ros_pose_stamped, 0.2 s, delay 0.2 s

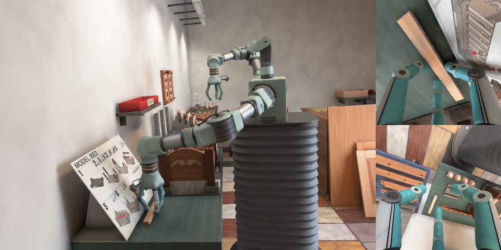R 363 -321 341, 0 0 -100, 0 100 0, 52, tips 0 -34 147, 29 17 147, -30 17 147. L 433 608 17, 0 0 -100, 98 18 0, 30, tips 0 23 147, 20 -12 147, -19 -12 148. Base. Camera -28 1540 506, 30 -94 -17, -95 -29 -8
right_pose: {position: {x: 0.3628, y: -0.3206, z: 0.3410}, orientation: {x: 0.000, y: -1.000, z: 0.000, w: 0.001}}
right_gripper: {position: 0.0520}
right_thumb: {thumb_x: 0.0000, thumb_y: -0.0341, thumb_z: 0.1466}
right_index: {index_x: 0.0295, index_y: 0.0168, index_z: 0.1468}
right_middle: {middle_x: -0.0295, middle_y: 0.0168, middle_z: 0.1468}
left_pose: {position: {x: 0.4329, y: 0.6083, z: 0.0165}, orientation: {x: 0.639, y: 0.769, z: -0.001, w: 0.002}}
left_gripper: {position: 0.0299}
left_thumb: {thumb_x: 0.0000, thumb_y: 0.0228, thumb_z: 0.1475}
left_index: {index_x: 0.0200, index_y: -0.0121, index_z: 0.1472}
left_middle: {middle_x: -0.0190, middle_y: -0.0121, middle_z: 0.1476}
base: {forward: 0.0000, left: 0.0000, turn_left: 0.000}

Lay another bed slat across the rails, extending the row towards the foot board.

right_pose: {position: {x: 0.3628, y: -0.3205, z: 0.3410}, orientation: {x: 0.000, y: -1.000, z: -0.001, w: 0.001}}
right_gripper: {position: 0.0524}
right_thumb: {thumb_x: 0.0000, thumb_y: -0.0343, thumb_z: 0.1467}
right_index: {index_x: 0.0298, index_y: 0.0169, index_z: 0.1469}
right_middle: {middle_x: -0.0299, middle_y: 0.0169, middle_z: 0.1469}
left_pose: {position: {x: 0.4327, y: 0.6084, z: 0.0164}, orientation: {x: 0.639, y: 0.769, z: -0.001, w: 0.002}}
left_gripper: {position: 0.0087}
left_thumb: {thumb_x: 0.0000, thumb_y: 0.0137, thumb_z: 0.1424}
left_index: {index_x: 0.0112, index_y: -0.0061, index_z: 0.1417}
left_middle: {middle_x: -0.0103, middle_y: -0.0053, middle_z: 0.1418}
